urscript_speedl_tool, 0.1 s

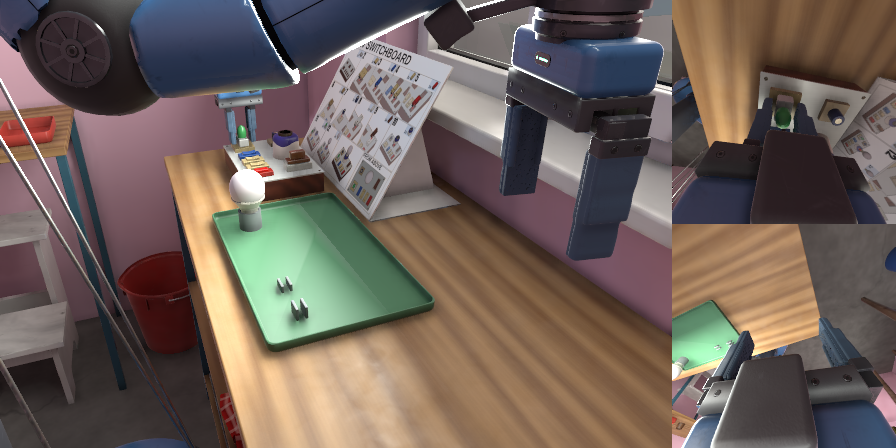R 156 177 361, 0 100 0, 17 0 -99, 94. L -216 384 1159, 0 100 -1, 93 0 37, 33. Base. Camera 457, -1 46 89, 100 2 0

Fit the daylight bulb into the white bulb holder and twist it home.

speedl(in_tool([0.000, 0.000, 0.000, 0.00, 0.00, 0.00]), a=5) # right
rq_move(0) # right
speedl(in_tool([-0.032, -0.007, -0.128, -0.01, 0.01, 0.09]), a=5) # left
rq_move(58) # left
set_base([0.000, 0.000, 0.00])
